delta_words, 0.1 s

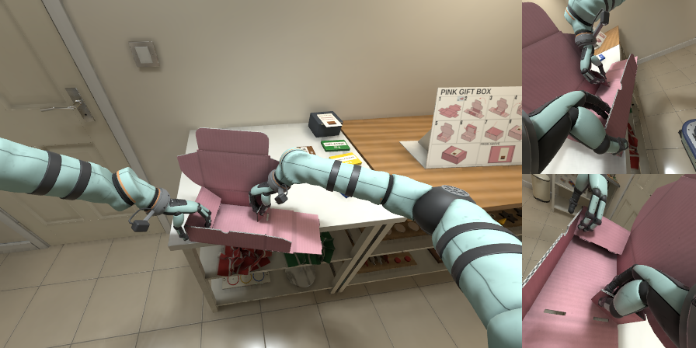R 4 510 386, 2 97 -23, -85 13 51, 0, tips 14 35 102, 17 44 103, 2 44 102. L -164 490 308, 17 96 -23, -81 0 -58, 47, tips 13 -10 104, 18 -69 105, 4 -70 106. Base. Head -8 38. Camera 1411, 1 68 73, 100 -1 0

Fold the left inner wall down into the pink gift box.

R right 1 down 11 tipaway 0t505531481i499481490m502493497 L left 5 down 3 away 3 tipaway 4 cw 6 tipleft 3 open 12t500505500i500495500m499494500
